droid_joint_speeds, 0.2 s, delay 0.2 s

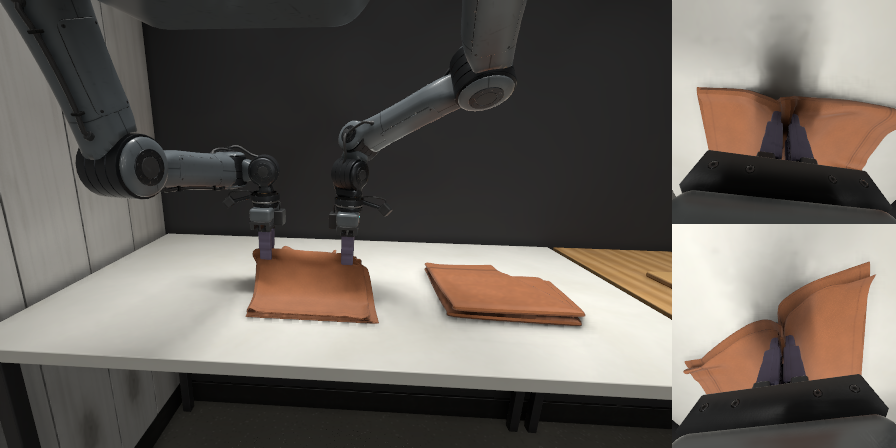R joints 61 18 -97 75 -66 -22 52, 447 -89 86, 0 0 -100, -100 -2 0, 8. L joints 13 -2 -8 77 -67 -90 -14, 445 114 87, 0 0 -100, 100 2 0, 11. Torso joints 588. Base. Camera -331 -156 380, 96 12 -26, 13 -99 2

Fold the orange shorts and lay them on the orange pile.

[0.06, 0.05, 0.05, 0.14, -0.12, 0.00, 0.10, 0.98, -0.08, -0.22, 0.24, 0.20, 0.06, -0.29, -0.28, 0.94, 0.001, 0.000, 0.000, 0.00]
